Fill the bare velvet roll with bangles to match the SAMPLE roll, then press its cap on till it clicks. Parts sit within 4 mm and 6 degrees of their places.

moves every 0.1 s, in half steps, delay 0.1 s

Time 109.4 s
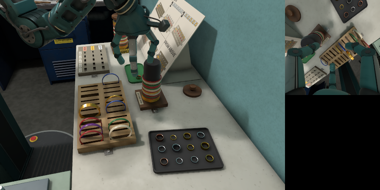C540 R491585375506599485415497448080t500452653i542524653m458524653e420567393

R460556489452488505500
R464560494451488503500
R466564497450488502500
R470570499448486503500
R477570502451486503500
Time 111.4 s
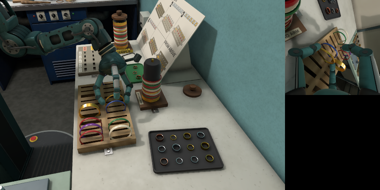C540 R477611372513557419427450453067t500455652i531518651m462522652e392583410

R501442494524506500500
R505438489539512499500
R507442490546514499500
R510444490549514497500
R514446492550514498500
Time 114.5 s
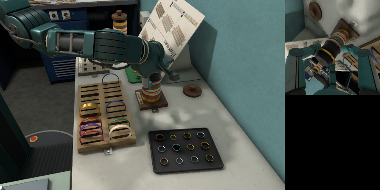C540 R506599383513580558407530479065t500456653i529517651m461522652e424559379

R500526500t500499500m499500500
R500512500i501501500
Rt500498500i502501500m499501500
R498500501
hold
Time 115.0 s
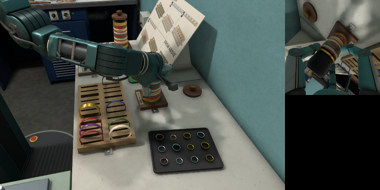C540 R506604384513580558407530479069t500454653i530517651m460523652e424559379

hold
Rt500501500i505503501m501500500
R500494497497500500500t500499500i509505501m499501500
R500470493486496500500i510506501
R498442487472492503500t500498500
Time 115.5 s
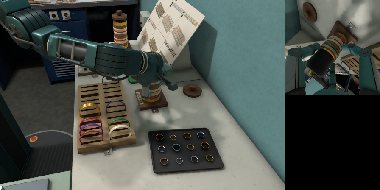C540 R506603383513582556407530478074t500453653i536521652m459523652e424559379

R496418481461490503500
R493410473453488504500
R483430456452486505500
R472462436452484505500
R468492427450484506500
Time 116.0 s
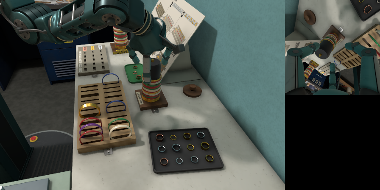C540 R503584373506597522410515459079t500452653i541524652m459524652e428556381

R468512424449486504500
R469522429451486503500
R471528432450486506500
R474534435450486506500
R471542439449486504500
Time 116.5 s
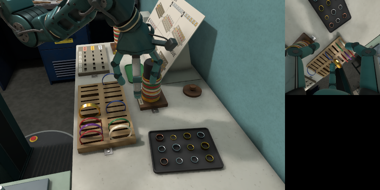C540 R494589352503597476417489446079t500452653i541524652m459524652e424561383

R473552448451486503500
R473562458451486503500
R476568473449486504500
R481570487449486504500
R486562498455486503500
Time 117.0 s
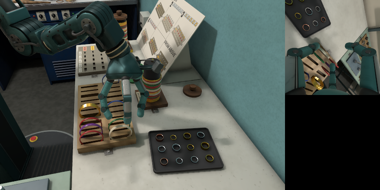C540 R487604340505576435425460447079t500452653i541524652m458524652e411573393

R491552504462488502500
R493536505474492501500
R495524503486494500500
R498512501493498500500
Rm498501500
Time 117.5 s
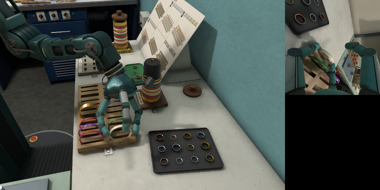C540 R486614340510557418430446454078t500452653i541524652m461523652e405578399

Rm497502500
R497502500m496502500
Rt500503499i498499500m501499500
Rt500509499i493496500m504498500
Rt500512500i490494500
Rt500502500i498499500
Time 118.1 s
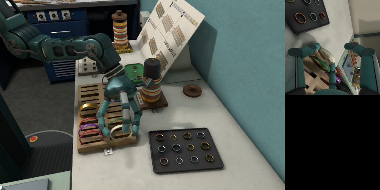C540 R485614340510557418430446454071t500455653i536521652m462522653e405578399

Rt500503499i497498499m507496498
Rt500504499i497498499m509495498
R499498498t500509499i494496499m511494498
R499480498
R500456500503500498500t500509498
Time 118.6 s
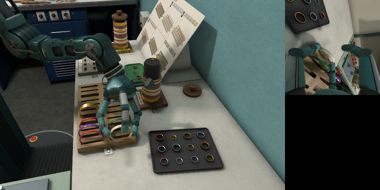C540 R485613340510557418430446454066t500455653i530518651m463521652e405578399

R503434498516504498500
R505422497532510497500
R508420501544514496500
R511426509549514497500
R516434523550514498500
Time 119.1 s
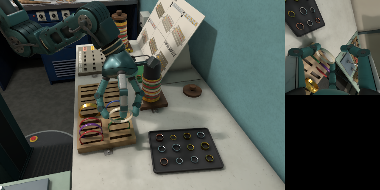C540 R486594341506578438424463446065t500455652i529517651m463522652e415571391

R522442534552516497500
R524452544552516497500
R526462550552514497500
R529470555552514497500
R532478558552516497500
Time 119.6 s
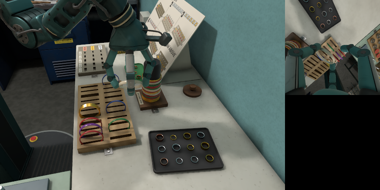C540 R493583354502598481416491446065t500455652i529517651m463522652e426558381

R531486561551516496500
R530492562551514496500
R529498565551514496500
R529506565551514496500
R527518562551514496500
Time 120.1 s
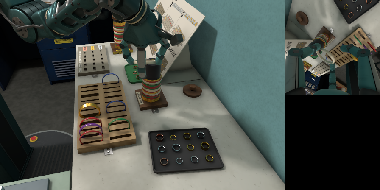C540 R501581373506596527410517461065t500455652i529517651m463522652e429554379

R523528553549516497500
R517530537542514497500
R509524523532510497500
R503514510518506497500
R500506503506502498500m511495498
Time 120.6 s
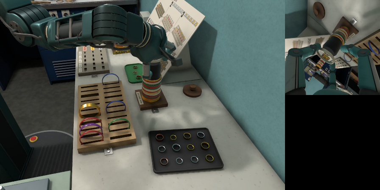C540 R506587383512581557407529478065t500455652i529517651m463522652e426557378

Rm511495498
Rm511495498
R500502500m511495498
R500514500m511495498
R501530502503498500500m511495498
R500538503m511495498
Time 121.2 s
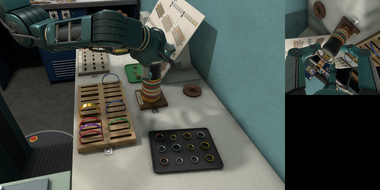C540 R505589383512581557407529478065t500455652i529517651m463522652e425557378

R500540500m511495498
R500544500m511495498
R500544500t500506500m509497499
R498536501t500502500m503499500
R500524500t500499500m499500500
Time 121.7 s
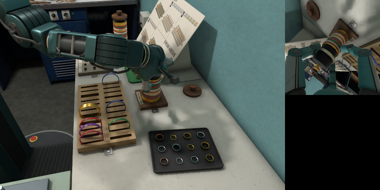C540 R505601383511580559407529478065t500455652i529517651m463522653e425558378

R500512500498500501500t500499500i501501500m499501500
Rt500499500i502501500m499501500
hold
hold
hold
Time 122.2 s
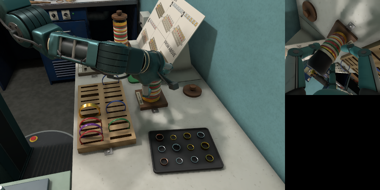C540 R505603383511581558407529478069t500453653i531518651m461523653e425558378

R499470491486498498500t500498500i502501500m498501500
R496438483470496496500t500496500i503502500m497502500
R485412479460494496500t500497500i506504501m498501500
R469408473456494497500t500499500i509505501
R445438461452494498500t500502500
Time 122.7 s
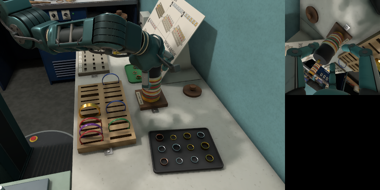C540 R503589379512591539408525469075t500450653i535520652m459524653e424560381

R422478450450492496500
R415502443452492498500i503502500
R415514440452492498500
R419522442452492498500
R419526442452494498500
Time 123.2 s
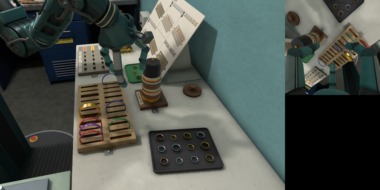C540 R483585363516599495412512455079t500452653i542524652m459524653e411571386

R421532444452494498500
R424540449452492498500
R432554453452492498500
R444566459450494496500
R463574475450494496500
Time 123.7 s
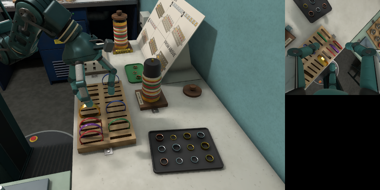C540 R463596348521586454415493448080t500452653i542524652m459524653e388583398

R479574491450494496500
R492564503455494495500
R500552507460494496500
R505538507473496497500
R503524505484498499500
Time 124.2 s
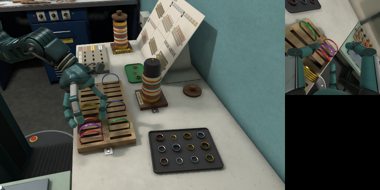C540 R460612346526561425417475450080t500452653i542524652m459524653e371586409

R502512503
R501506502497498500500
hold
R498500501
hold
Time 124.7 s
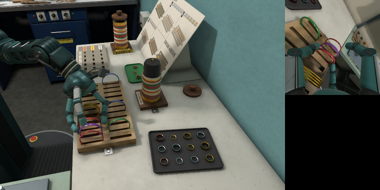C540 R460614346528556422417473451080t500452653i542524652m459524653e370586410

hold
R498498501t500503500i498499501m503498500
Rt500509500i493496501m507496500
Rt500505500i496498500m503498500
Rt500503499i496498499m504497499
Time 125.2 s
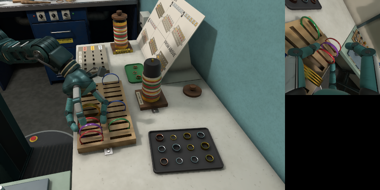C540 R460614346528557422417473451074t500455653i539522653m461523653e370586410

Rt500505498i494497498m509495498
hold
R500496500t500509499i493496499m510494498
R500478500
R502456499503502500500
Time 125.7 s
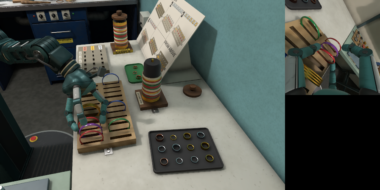C540 R460613346528557422417473451067t500455652i531518651m462522653e370586410

R503434498518504502500
R508422497534506503500
R518418502544506503500
R530424511548506505500
R543436523551506506500
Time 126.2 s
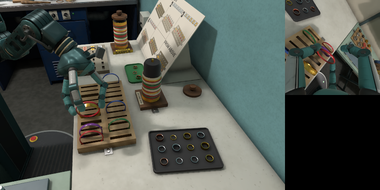C540 R462595347524575438416485448065t500456653i529517651m462522653e388583400

R556448534551508506500
R562462542551508506500
R564472545550506504500
R565478547551506503500
R565484550552506504500
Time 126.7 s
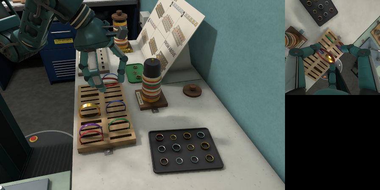C540 R478585358517596478413504451065t500456653i529517651m462522653e411572387

R566490551550506504500
R567494553550508504500
R567500553551508503500
R566506551550506501500
R558514547548506502500
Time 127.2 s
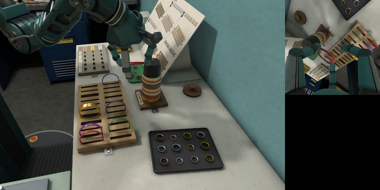C540 R495583374512596524409520463065t500456653i529517651m462522653e422562381

R548520540548508502500
R534522527543508501500
R522518517533506501500
R510512507519504499500
hold
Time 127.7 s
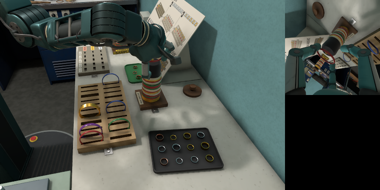C540 R505587383511581557407528478065t500456653i529517651m462522653e426557378

R500502500
hold
R500502500
R500516500
R501530502503500500500
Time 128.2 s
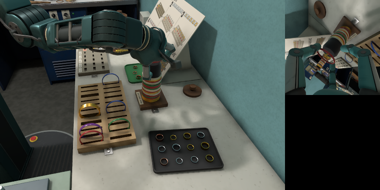C540 R506589383512581557407530478065t500456653i529517651m462522653e425557378

R501536502
R500538500
R500534500
R500530500t500506499m508496499
R500526500t500502500m503499500
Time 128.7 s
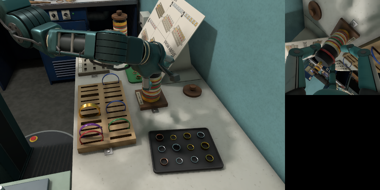C540 R506598383512580559407530479065t500456653i529517651m462522653e425558378

R500520500t500499500m499500500
R500510500i501501500m499501500
R498504501t500498500i502501500m499501500
Rt500499500
hold
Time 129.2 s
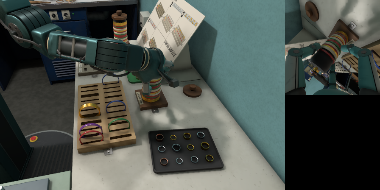C540 R506601384512580559407530479070t500453653i531518651m459523653e425558379

hold
R500470490486496500500t500498500i507504501m498501500
R499440481470490502500i510506501
R494422477460488502500t500499500m499501500
R486424473453486504500
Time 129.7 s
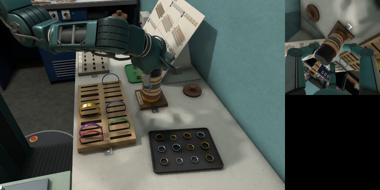C540 R505591380509590543408524469078t500452653i539522652m458524653e427557380

R475446459451486503500
R468478444452486505500
R465502437452486505500
R466514438449484504500
R468524442449486504500
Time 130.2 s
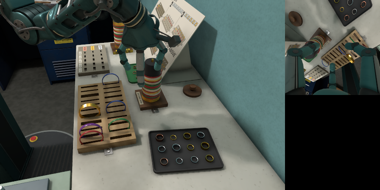C540 R497585364503600499413502450079t500452653i541524652m458524653e427558382

R472528446449486504500
R471534452451486503500
R470542455451486503500
R472552461449486504500
R475558469449486504500
